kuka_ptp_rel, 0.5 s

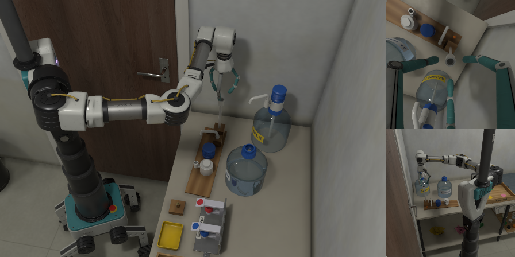R joints 83 15 -79 74 80 -97 2, 674 -27 294, 0 0 -100, 56 83 0, 58, tips 0 -35 200, 31 18 200, -31 18 200. Torso joints 464. Base. Camera 191 -1153 1531, 19 61 -77, 95 -31 -1

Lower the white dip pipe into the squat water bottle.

PTP_REL {A1 -2.66, A2 -0.17, A3 -0.91, A4 -0.63, A5 -2.07, A6 2.38, A7 -0.48}
GRIP(39.7)
SET_thumb({thumb_x 0.0, thumb_y 8.8, thumb_z 0.0})
SET_index({index_x -6.9, index_y -3.7, index_z 0.1})
SET_middle({middle_x 6.9, middle_y -4.3, middle_z 0.1})
